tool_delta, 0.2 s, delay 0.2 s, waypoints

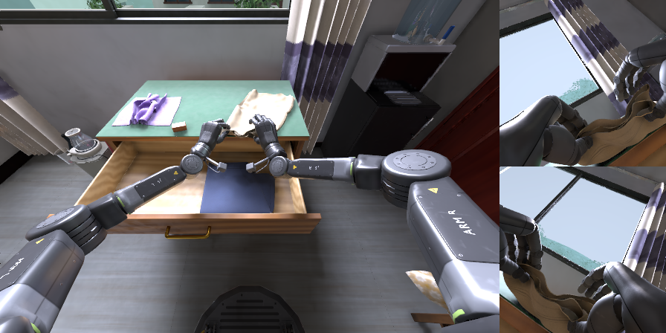R 15 416 551, -34 46 82, -14 -89 44, 41, tips 15 19 124, 21 75 125, 4 76 125, -12 74 122, -27 77 110. L -95 421 550, 36 49 80, -14 87 -47, 0, tips 18 -42 123, 21 -57 126, 3 -55 125, -13 -48 121, -28 -50 109. Base. Head 0 39. Camera 632, 0 76 65, 100 0 0

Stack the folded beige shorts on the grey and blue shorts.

R500500501500501500487t499508500i500492500m500495500r500492500l500494500 L501499500499500500500t504463476i498527486m502512494r500499500l500500500 B499500500 E503499
